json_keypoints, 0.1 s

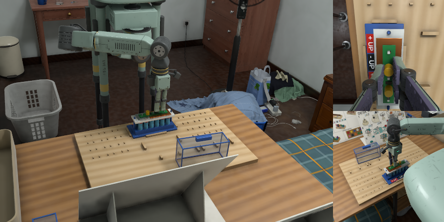R 583 -8 132, 0 0 -100, 100 5 0, 13. Base. Camera 1686 -408 833, -79 31 -53, 34 94 4
{"arm": {"points": [582.6, -8.1, 251.7, 566.3, -8.4, 131.7, 599.2, -6.8, 131.7]}, "base": [0.0, 0.0, 0.000]}

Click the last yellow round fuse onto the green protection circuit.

{"arm": {"points": [583.5, -7.4, 249.7, 573.6, -7.9, 129.7, 593.8, -6.9, 129.7]}, "base": [-0.1, 0.0, 0.000]}
